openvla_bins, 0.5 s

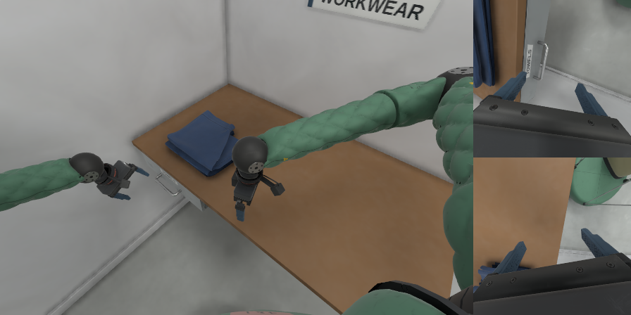R 33 132 660, 0 67 75, -36 70 -62, 110. L -375 104 802, 27 36 89, -59 80 -14, 97. Base. Head -10 48. Camera 1513, 0 -66 -75

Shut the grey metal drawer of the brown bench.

128 128 128 128 128 128 254 126 126 112 121 124 131 255 128 128 128 128 128
